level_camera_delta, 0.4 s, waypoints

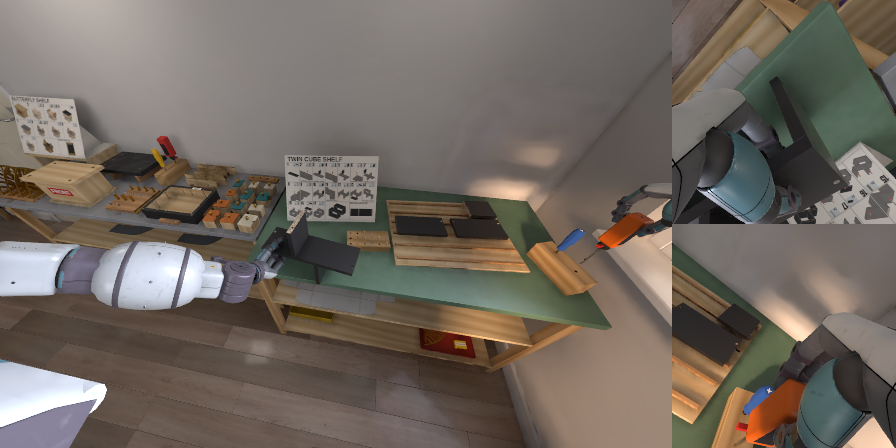R 833 447 450, -1 100 3, 2 -3 100, 35, tips 11 30 152, 31 82 154, 7 88 155. L -202 631 521, 35 0 94, 0 -100 0, 10, tips 22 -40 153, 29 -70 155, 6 -70 154. Base. Camera 755, 0 71 71, 100 0 0

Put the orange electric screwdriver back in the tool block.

R513522498500501499485t508539487i499478492m499483495 L500500500500500500490t503484496i500507498m499504498 B500500500
